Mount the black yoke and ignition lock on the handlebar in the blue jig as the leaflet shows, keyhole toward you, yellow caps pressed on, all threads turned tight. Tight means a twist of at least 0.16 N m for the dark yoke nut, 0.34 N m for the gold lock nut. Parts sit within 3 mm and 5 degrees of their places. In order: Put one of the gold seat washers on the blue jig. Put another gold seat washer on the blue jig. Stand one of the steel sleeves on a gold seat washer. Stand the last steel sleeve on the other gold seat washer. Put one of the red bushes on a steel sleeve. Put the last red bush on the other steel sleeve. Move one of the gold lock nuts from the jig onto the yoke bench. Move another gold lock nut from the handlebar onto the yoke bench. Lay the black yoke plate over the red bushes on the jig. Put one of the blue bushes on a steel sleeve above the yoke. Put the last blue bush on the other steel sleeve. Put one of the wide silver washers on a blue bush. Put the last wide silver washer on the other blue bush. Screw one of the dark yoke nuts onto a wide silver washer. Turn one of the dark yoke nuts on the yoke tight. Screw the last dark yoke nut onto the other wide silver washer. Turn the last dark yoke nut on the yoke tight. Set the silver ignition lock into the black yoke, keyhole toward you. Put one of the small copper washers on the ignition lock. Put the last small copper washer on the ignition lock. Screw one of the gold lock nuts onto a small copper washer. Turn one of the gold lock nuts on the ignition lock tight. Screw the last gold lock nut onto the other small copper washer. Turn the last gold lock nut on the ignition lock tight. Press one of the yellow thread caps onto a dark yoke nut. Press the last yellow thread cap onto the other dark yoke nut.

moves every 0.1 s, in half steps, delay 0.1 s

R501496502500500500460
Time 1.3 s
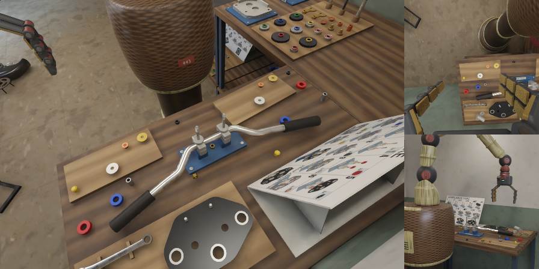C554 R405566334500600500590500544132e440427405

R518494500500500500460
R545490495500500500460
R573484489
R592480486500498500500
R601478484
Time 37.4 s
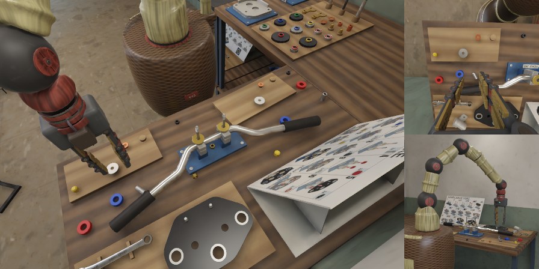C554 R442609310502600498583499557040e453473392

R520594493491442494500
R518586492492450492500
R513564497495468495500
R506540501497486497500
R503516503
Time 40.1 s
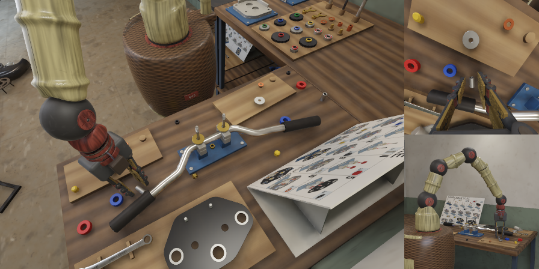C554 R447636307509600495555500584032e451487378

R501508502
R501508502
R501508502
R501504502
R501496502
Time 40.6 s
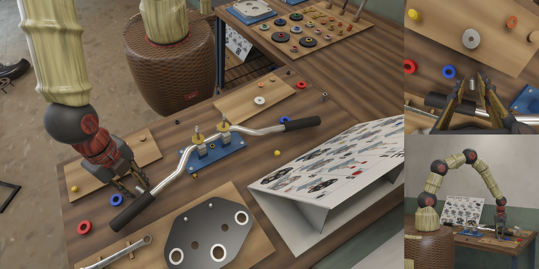C554 R447638307508600495555499584032e451489376

hold
hold
hold
hold
hold
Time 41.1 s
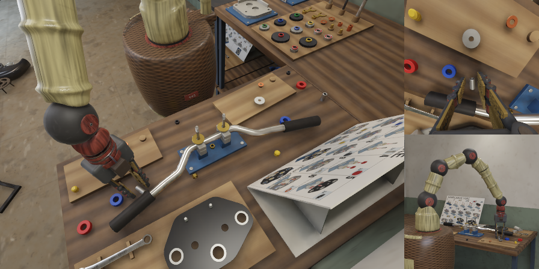C554 R447638307509600495555499584032e451489376

R501496504
hold
hold
R500494502
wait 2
R501498502500500500468
hold
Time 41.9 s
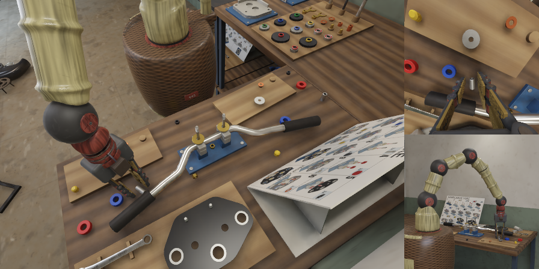C554 R447638307509600495555500584032e451488377

hold
hold
hold
hold
hold
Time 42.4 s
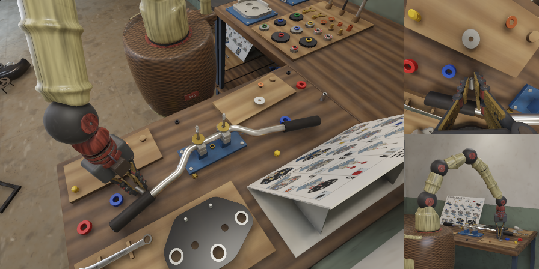C554 R447638307509600495555499584013e451489377

hold
hold
hold
R501492504500502502500
R504476507502510507500
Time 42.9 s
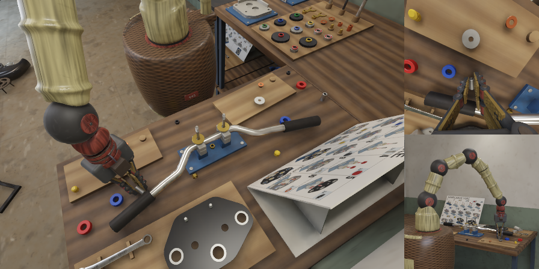C554 R447638307509600495555499584013e451489377

R510458511507518512500
R518454517514530518500
R524460520519540521500
R526466521523544522500
R526466519525544523500
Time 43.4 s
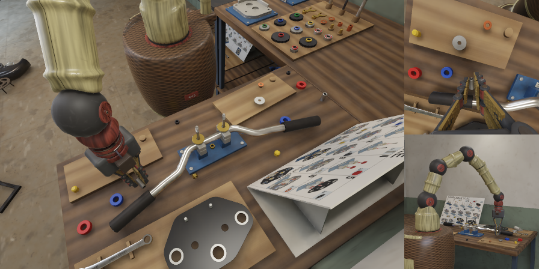C554 R450630310497600503571500571012e457485379

R526466521528546521500
R527468523529546517500
R529466524530546513500
R529466524530544512500
R529466524533544510500
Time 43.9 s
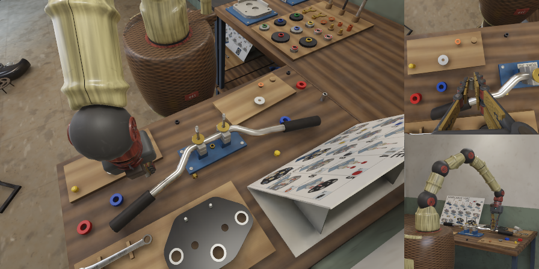C554 R457622315488594531593500538012e463488372

R529468524533546506500
R532468522534546504500
R530466522533546502500
R532466522533546498500
R531466524534546494500
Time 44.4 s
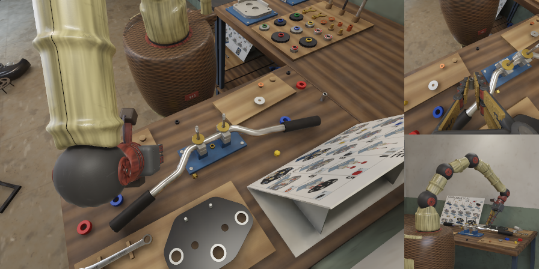C554 R465614319500581559600501499012e463496364

R531466524533546492500
R532466522533546492500
R532466520532546487500
R532466520531546485500
R532464520529546482500
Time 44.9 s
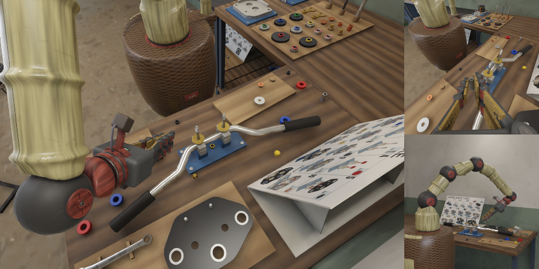C554 R473606324531561573592501460012e456502358

R534464521528546480500
R532464520526546478500
R532466520524546477500
R533466518523546475500
R533466516521546472500
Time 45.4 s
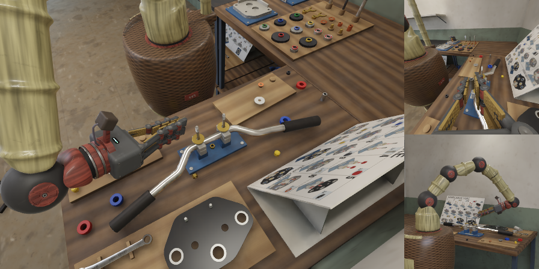C554 R481598329567535565569500428012e446502360

R531480516517546473500
R525494514514542475500
R516514510508526483500
R507526506502512492500
R504522501
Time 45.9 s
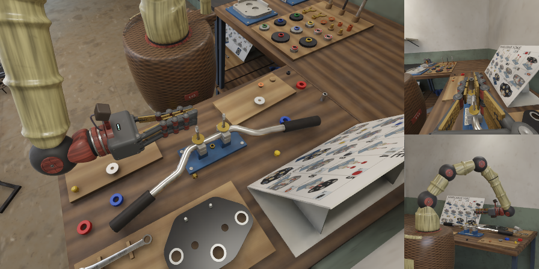C554 R487595332591511541541500409012e439503363

R501508502
hold
R499496504500500500500
hold
hold
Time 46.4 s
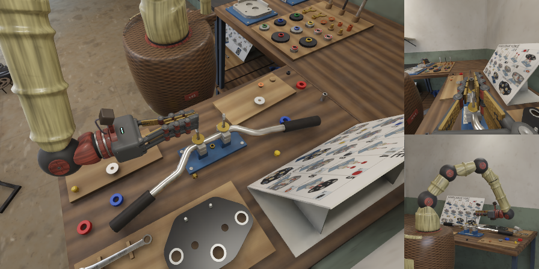C554 R488598332591510539539500408012e439505362

R501496502
hold
hold
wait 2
R503502503
R505506503
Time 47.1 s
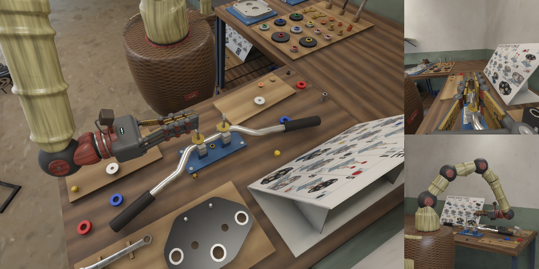C554 R488598332591510539539500408012e439505362

R503508503
R501508502
R501508504
R501508504
R501510504
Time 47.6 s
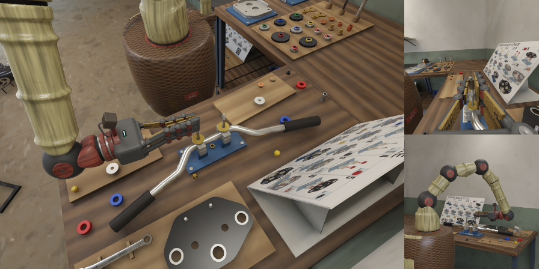C554 R488601332591510539539500408012e439507361

R503514505
R503490505
hold
hold
hold
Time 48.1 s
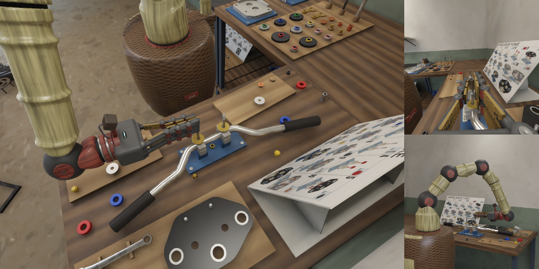C554 R488601332591510539539500408012e439507361

hold
hold
R501500504
R501504504
R499508504
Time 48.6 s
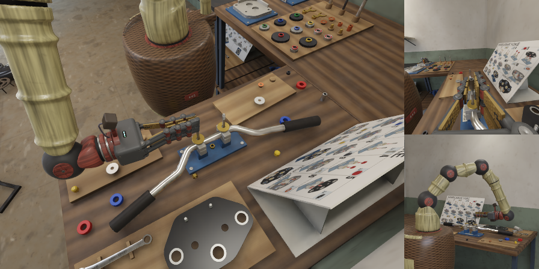C554 R488601332592510539539500408012e439507361

R501508504
R501508504
R501508504
R501508504
R501508504
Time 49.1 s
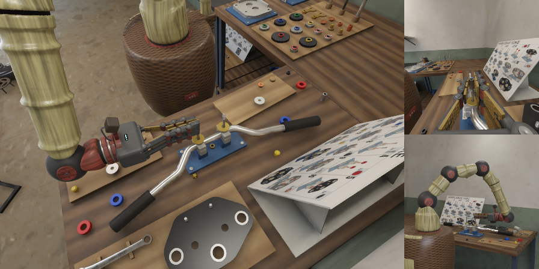C554 R488604332592510539539500408012e438509360

R501510504
R501510504
R501510504
R501508504
R501508504
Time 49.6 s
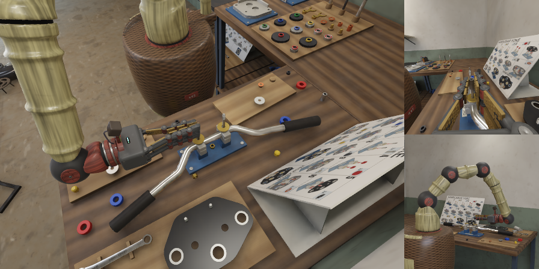C554 R488607332592510539539500408012e438511359

R501508504
R501510504
R501510504
R501510504
R501510504
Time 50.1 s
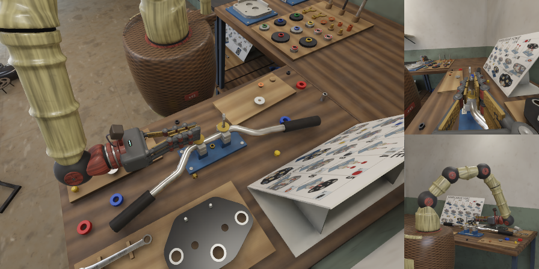C554 R488610332592510539539500408012e438514357

R501510504
R501508504
R501508504
R501508504
R501510504
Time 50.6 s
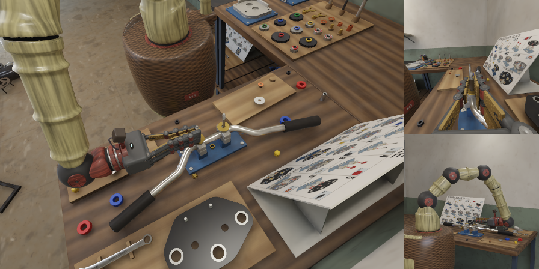C554 R488613332592510539539500408012e437516356

R501510504
R501506504
R501496502
hold
hold
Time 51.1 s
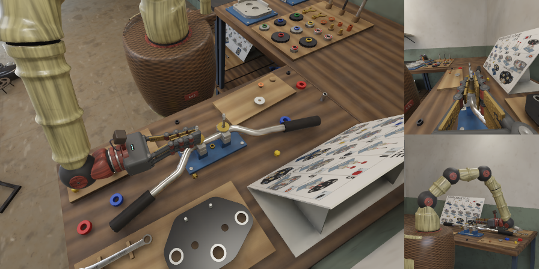C554 R488614332592510539539500408012e437518356

hold
hold
hold
R501498504500500500519
hold
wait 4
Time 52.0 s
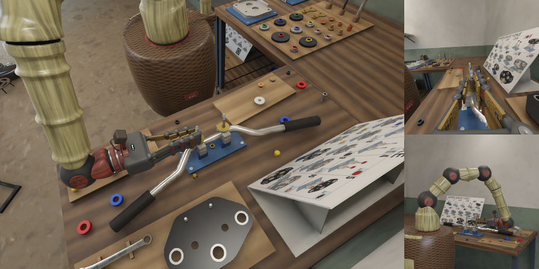C554 R488615332591510539539500408020e437517356

hold
hold
R500488502
R501462502
R503434503
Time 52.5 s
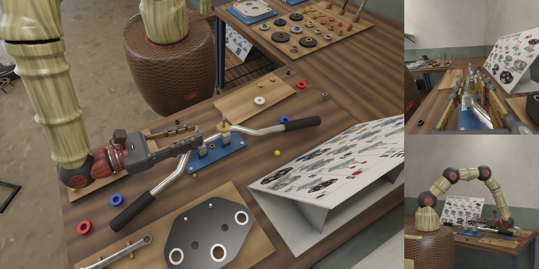C554 R488613332591510539539500408032e437517356

R512414509497500503500
R527414517496500509500
R556448532491498520500
R582488545487498528500
R597516551486498532500
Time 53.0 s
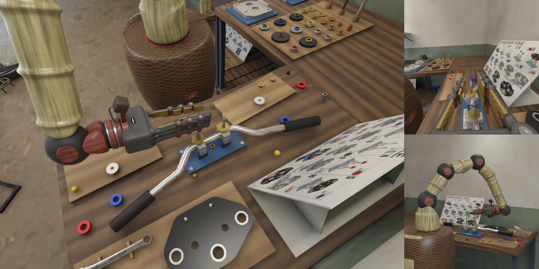C554 R496597336590521539540500408032e443498366

R595522548486498534500
R593524550484498533500
R592524552484500533500
R592524552483500535500
R593524550483500535500
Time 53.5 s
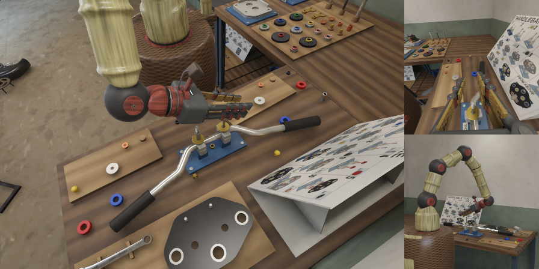C554 R521604348579550535540500408032e462483380

R593524550484498533500
R593524550484498533500
R593524548484500533500
R593522548484500533500
R591522549484500533500
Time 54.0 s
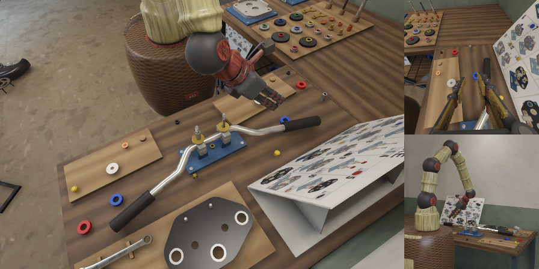C554 R545611360559576527541500409032e480473396

R591522547484500531500
R591522549484500531500
R589522547484498531500
R589520547482498531500
R589522547484500531500
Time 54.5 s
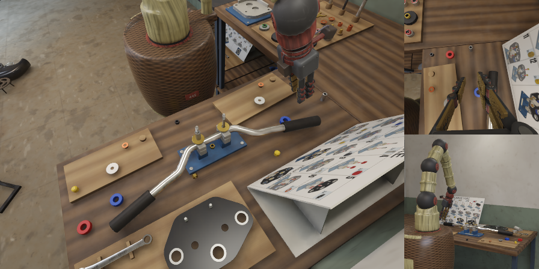C554 R570618372533593516542501409032e499471407

R591520549484500531500
R589522549484500531500
R584522545485500529500
R571524538486500525500
R544526523490500516500
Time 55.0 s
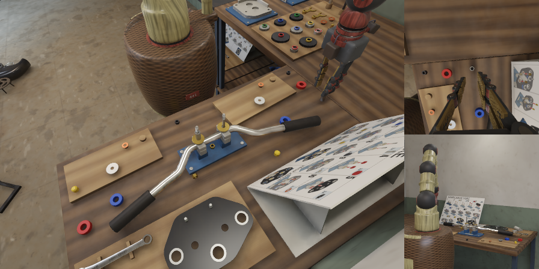C554 R594624384505600503543501410032e523478415

R518524511
R500514502500502500500
R496502501
hold
hold
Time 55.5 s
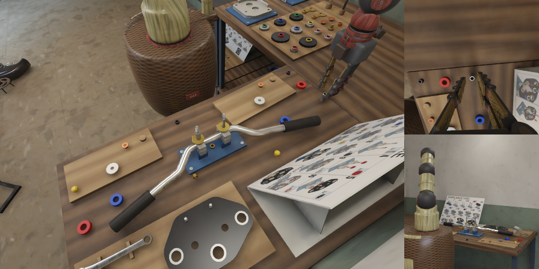C554 R598629386500600500542500409032e532484416

hold
hold
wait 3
R496496501
R494496501
hold
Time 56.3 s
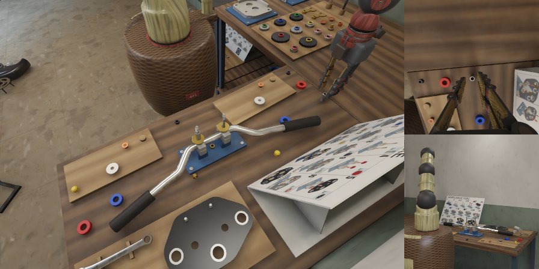C554 R598629386500600500542500409032e532484416

hold
hold
R498498500
R499502498
R497506497
R496506499
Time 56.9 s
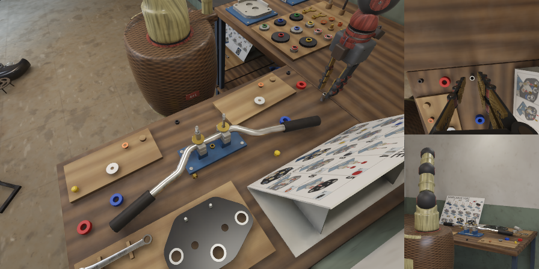C554 R598629386500600500542500409032e532484416

R498506501
R498506501
R498506501
R498506500
R498506500
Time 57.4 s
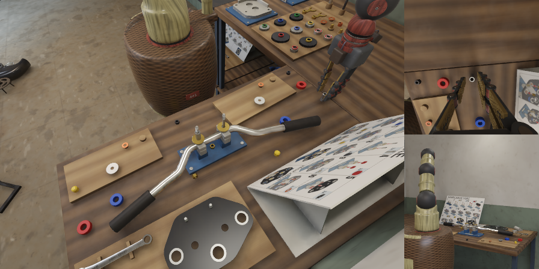C554 R598632386500600500542500409032e533485415

R498506501
R498506501
R498506501
R498504501
hold
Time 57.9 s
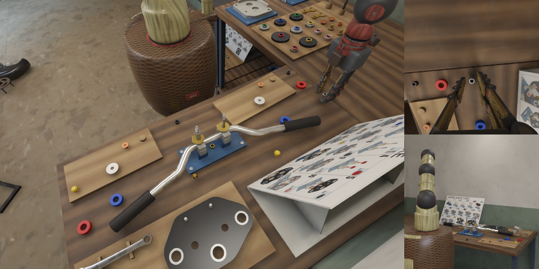C554 R598635386500600500542500409032e534487415

hold
hold
R496496499500500500468
hold
hold
R498496501
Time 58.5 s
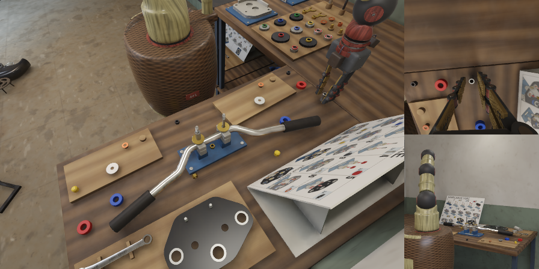C554 R598635386500600500542500409032e534487415

hold
hold
hold
hold
hold
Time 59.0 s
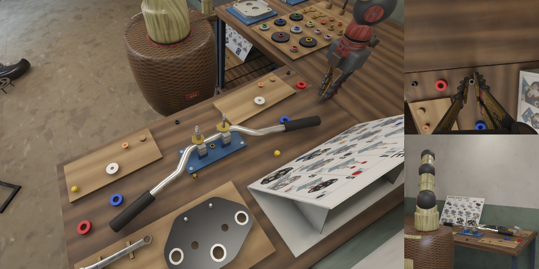C554 R598635386500600500542500409012e534487415

hold
hold
hold
R490484498
R476464490
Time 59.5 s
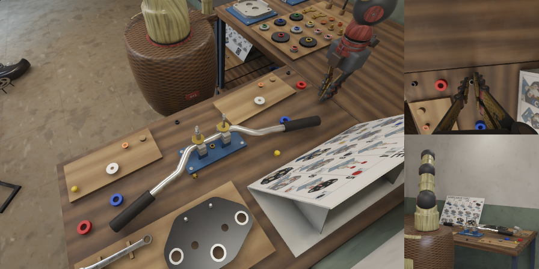C554 R598635386500600500542500409011e534487415

R452450478
R426450465
R412454458
R408458457
R408458457
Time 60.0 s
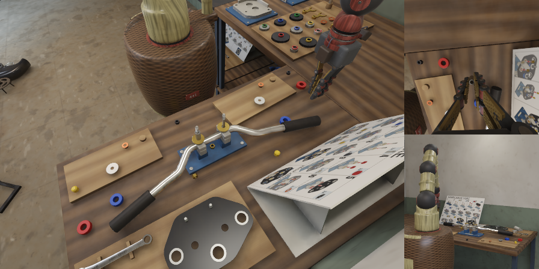C554 R582624378501600500542500409011e523478414

R408458457
R408458455
R408458455
R408458455
R408456457
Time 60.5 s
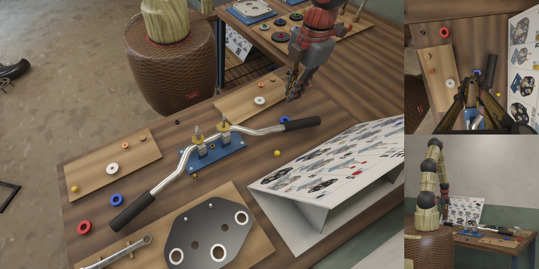C554 R559614367501600500542500409011e506468412

R406456456
R408456455
R408458455
R408458455
R406458454
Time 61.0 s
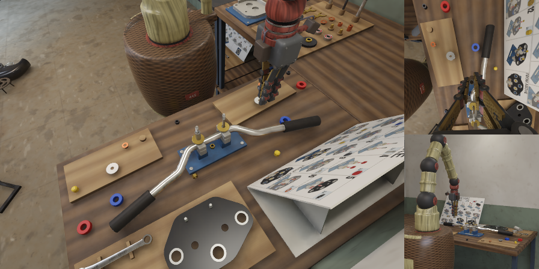C554 R535604356501600500542500409011e490462414

R406458454
R410460457
R414464458
R430478466
R456500479
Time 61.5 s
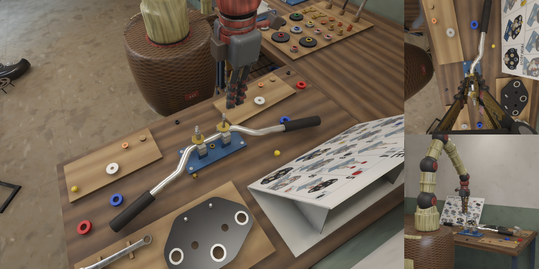C554 R512595345501600500542500409011e478458417

R480512491
hold
hold
hold
hold
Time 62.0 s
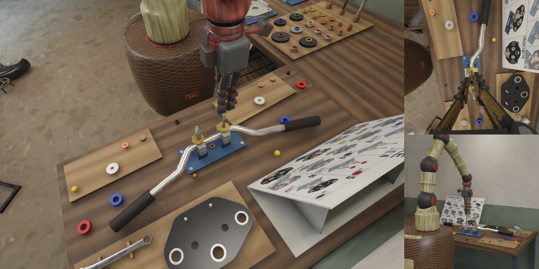C554 R509597343500600500543500409011e477458415

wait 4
R498498501
hold
hold
R500500502
R500504502
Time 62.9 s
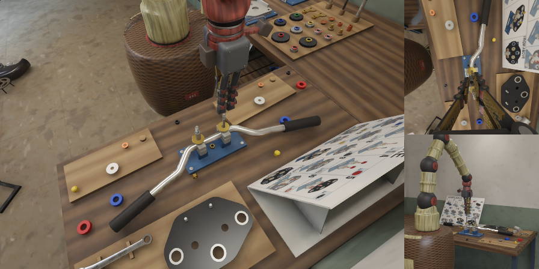C554 R509597343500600500542500409011e477458415

R500508502
R498508501
R498508501
R498508501
R498510501
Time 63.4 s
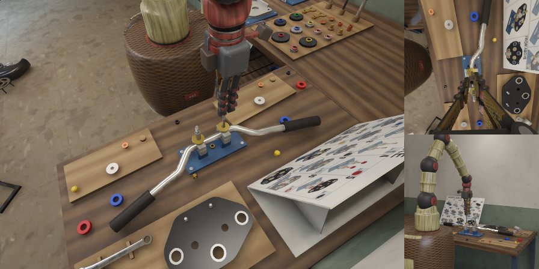C554 R509599343500600500542500409011e477459414

R498510501
R498508501
R498508501
R498508501
R498510501
